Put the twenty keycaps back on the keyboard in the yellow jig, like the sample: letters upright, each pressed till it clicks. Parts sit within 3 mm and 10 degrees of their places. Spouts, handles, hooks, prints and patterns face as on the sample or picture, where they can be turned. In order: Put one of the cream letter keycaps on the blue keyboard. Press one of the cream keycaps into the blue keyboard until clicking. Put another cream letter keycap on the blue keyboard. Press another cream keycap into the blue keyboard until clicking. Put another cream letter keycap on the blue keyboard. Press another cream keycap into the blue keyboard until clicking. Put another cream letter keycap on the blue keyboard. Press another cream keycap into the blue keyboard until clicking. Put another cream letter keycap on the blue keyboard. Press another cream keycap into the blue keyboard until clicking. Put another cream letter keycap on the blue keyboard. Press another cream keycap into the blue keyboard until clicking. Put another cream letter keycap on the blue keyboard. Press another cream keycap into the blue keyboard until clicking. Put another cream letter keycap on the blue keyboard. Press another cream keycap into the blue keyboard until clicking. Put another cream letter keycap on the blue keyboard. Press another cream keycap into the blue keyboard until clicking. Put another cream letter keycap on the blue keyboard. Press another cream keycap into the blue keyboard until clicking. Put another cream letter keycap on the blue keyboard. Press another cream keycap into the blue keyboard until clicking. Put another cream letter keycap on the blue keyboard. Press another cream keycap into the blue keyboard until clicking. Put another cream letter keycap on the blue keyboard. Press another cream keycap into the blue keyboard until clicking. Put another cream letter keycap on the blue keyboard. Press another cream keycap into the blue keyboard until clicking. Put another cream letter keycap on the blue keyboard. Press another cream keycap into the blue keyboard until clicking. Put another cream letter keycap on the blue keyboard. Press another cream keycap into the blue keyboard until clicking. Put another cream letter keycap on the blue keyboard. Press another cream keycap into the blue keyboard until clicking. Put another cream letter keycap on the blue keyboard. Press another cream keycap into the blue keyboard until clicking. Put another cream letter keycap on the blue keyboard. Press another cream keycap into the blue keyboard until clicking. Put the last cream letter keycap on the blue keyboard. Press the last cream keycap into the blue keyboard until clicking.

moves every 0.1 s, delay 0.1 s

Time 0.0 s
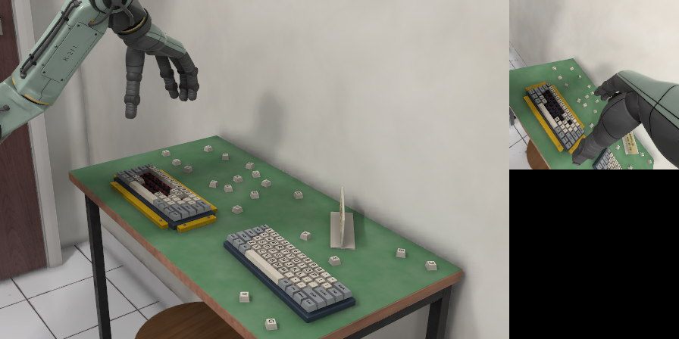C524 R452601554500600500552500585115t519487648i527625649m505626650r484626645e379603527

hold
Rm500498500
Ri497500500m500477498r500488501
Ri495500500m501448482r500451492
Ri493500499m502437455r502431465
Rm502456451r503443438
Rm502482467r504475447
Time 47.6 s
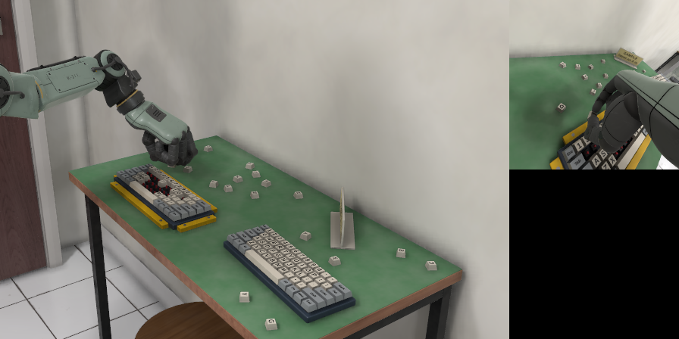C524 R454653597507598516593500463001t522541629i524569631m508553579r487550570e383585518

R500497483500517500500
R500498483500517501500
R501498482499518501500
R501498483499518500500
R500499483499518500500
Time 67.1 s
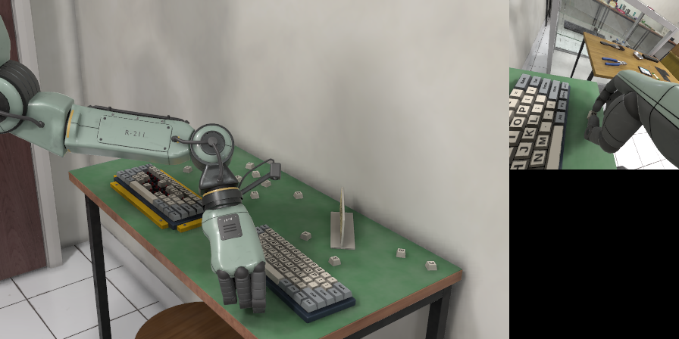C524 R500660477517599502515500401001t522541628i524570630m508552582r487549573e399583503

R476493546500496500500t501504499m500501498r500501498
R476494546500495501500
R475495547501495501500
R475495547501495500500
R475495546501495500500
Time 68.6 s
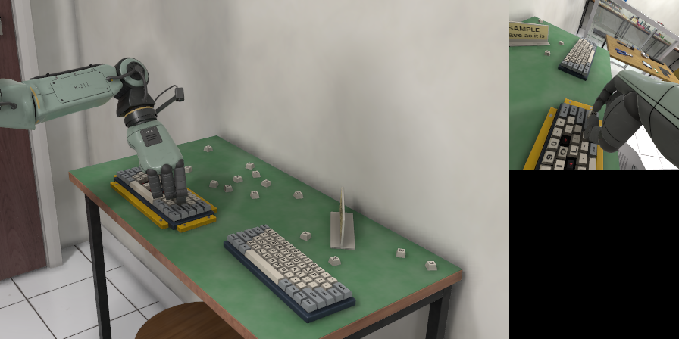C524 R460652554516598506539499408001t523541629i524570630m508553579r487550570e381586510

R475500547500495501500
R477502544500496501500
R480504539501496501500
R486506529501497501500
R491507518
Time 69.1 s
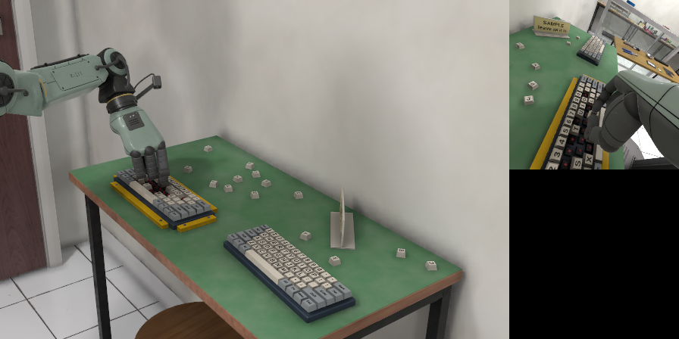C524 R448653577516598507546499411001t523541629i524570630m508553579r487550570e384584521

R496505509
hold
hold
hold
R500503499500499500500t500505497i501495497m500501499r500501499
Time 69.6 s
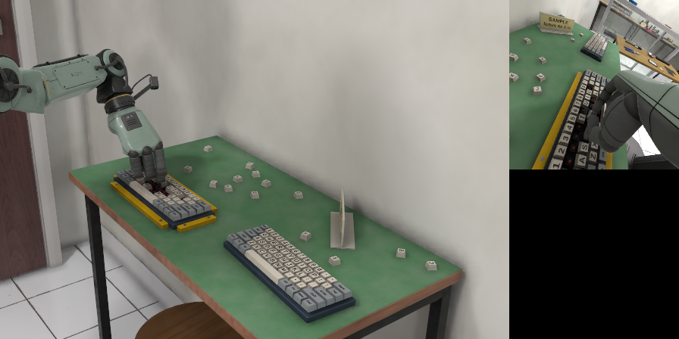C524 R446655580515599508546500411001t523541629i524570630m508553579r487550570e385584524

R500506500t500506497i501494497m500501498r500501498
R500507500m500501498
R500506500m500500498r500501498
R500505500
R500503500t500505498i501495498
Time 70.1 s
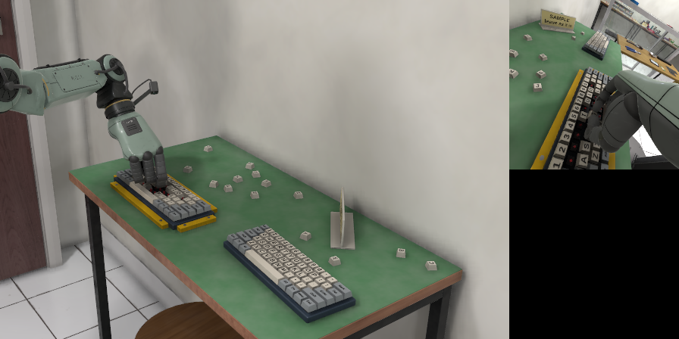C524 R446658580515599508547500412002t522541629i524570630m508554577r487551568e385584524

R500501500t500502499i500498499r500500501
Rt500499500i500501500m500500501r500499501
R500497500
R500495500500500501500t500502500i500499500m499499513r500497511
R500496500497500504500t501504499i501497499m499499511r500498510
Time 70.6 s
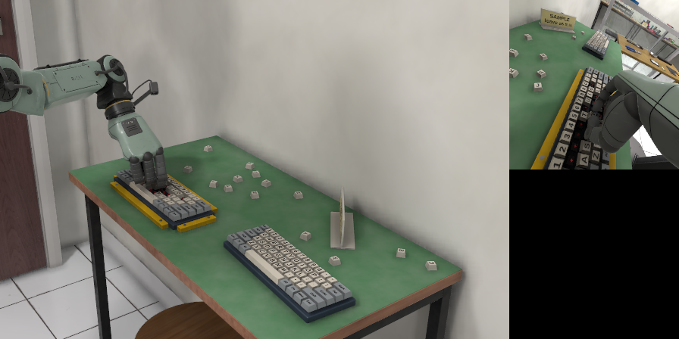C524 R446657580515599508547500412002t522540629i524570630m508553578r487550569e385584524

R500498501493500506500t500502500i500499500m500500509r500499508
R501499502491500507500t500504500i500497500r500500503
R501500501491501508500t500504500i500496501
R500501500t500504500i500496500
R500504500t500504500i501496500
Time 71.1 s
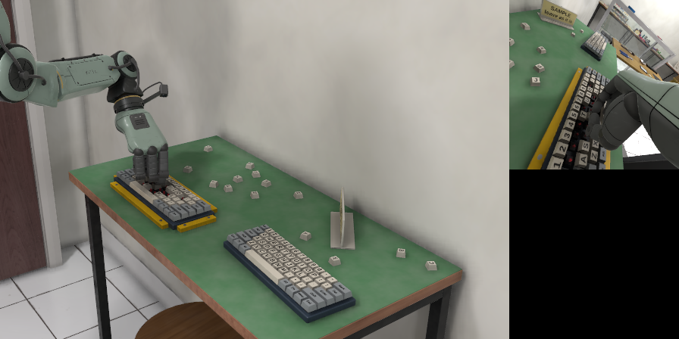C524 R446657580503600495547494412000t522546629i525566631m508553589r487548580e389581532

R499509499500503500500t500504500
R500512500500506500500t500501499i500498499r500500499
R500518500t500503498i500496498m500500497r500500497
R500521499t501504498i500495498m500499496r500500496
R500520499i501495500m500500496r500500496
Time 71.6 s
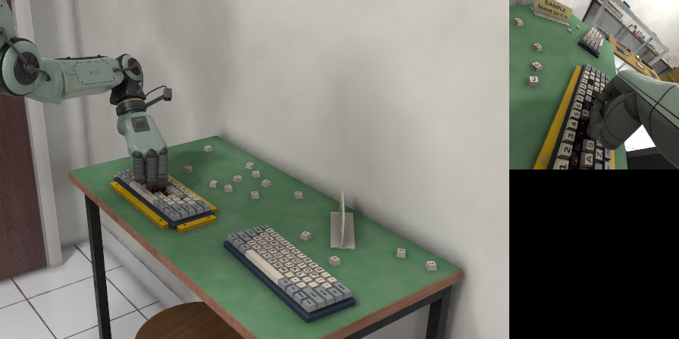C524 R446659580504600495542494409000t521549625i525564627m508553588r487548578e391580536

Rm500500496r500500497
R500519498499500502500t502504501m500500496r500500497
Rm500500496r500500497
R500517499r500500497
R500505499t501499502i499500502m500500501r500500501
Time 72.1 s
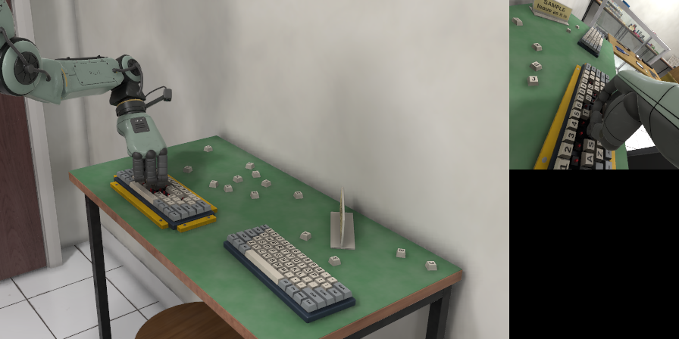C524 R446659580504600495541494409000t522549625i526564627m508553581r487548572e391579536

R501493499t501492504i498508504m500500506r500500505
R507489499500496500500t501487504i498514503m500500507r500500507
R515489499501492498500t500489502m500500503r500500506
R523493497502488497500m499500503
R531496498504484496500
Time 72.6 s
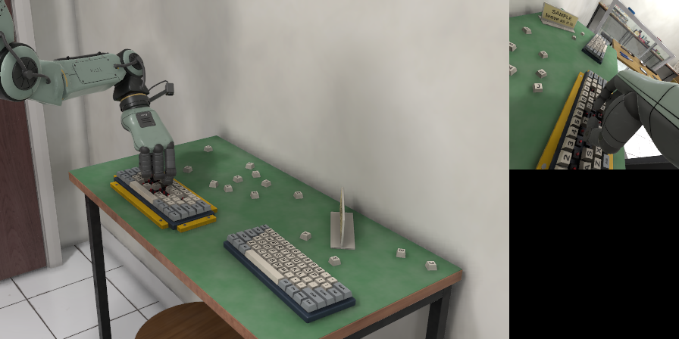C524 R450655580505600496549494413009t522537629i524576630m508552587r487548579e390581533

R535499499504483496500m500500502
R536500499504482496500
R535500499505482495500
R535500498506482495500
R535500498506482496500
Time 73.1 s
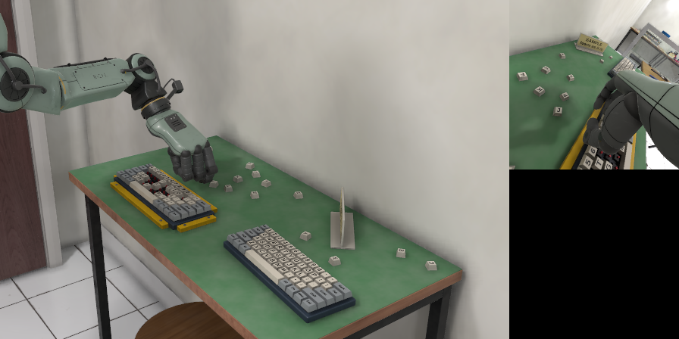C524 R470655580511599506574496433010t522535629i524577630m508552589r487548580e390583525

R536502497506482496500
R537502498506482497500
R536502499506483497500
R536502499506483497500
R536502498506482498500
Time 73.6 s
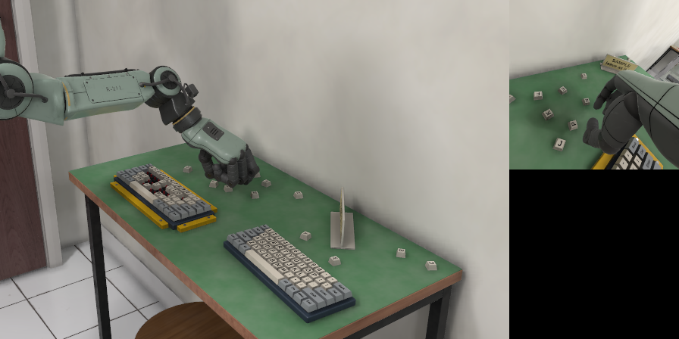C524 R489656579510598520592498461010t522535629i524577630m508552589r487548580e391584519

R537503497507482499500
R537503498507483499500
R535502498506484499500
R532502499506485499500
R530503499505486499500
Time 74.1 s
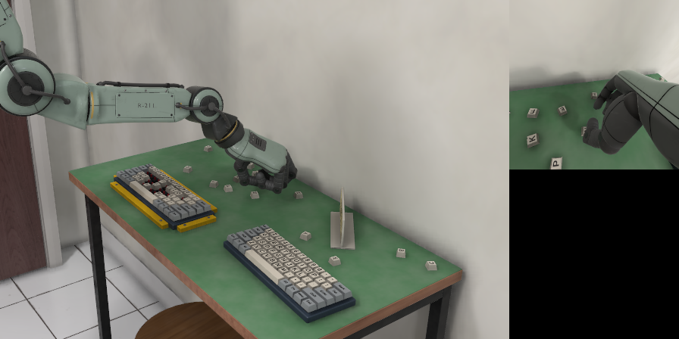C524 R508658578502595532600500493010t522535629i524577630m508552589r487548580e402582519

R528503499505488500500
R527503499505488500500
R524504499504489500500
R521505499503491500500
R514503499502494500500
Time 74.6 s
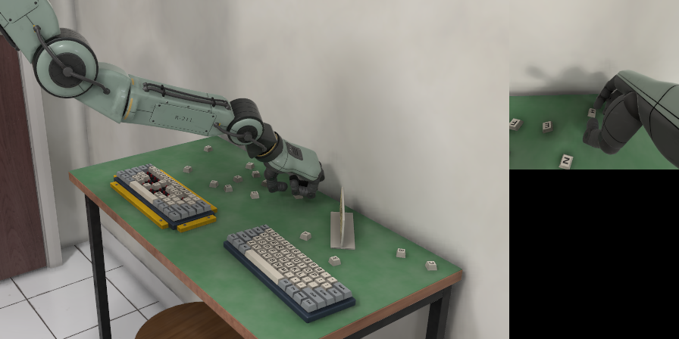C524 R522660578494592539599500516010t522535629i524577630m508552589r487548580e421574520

R505501499
R500500499500500500500
hold
hold
R501503503
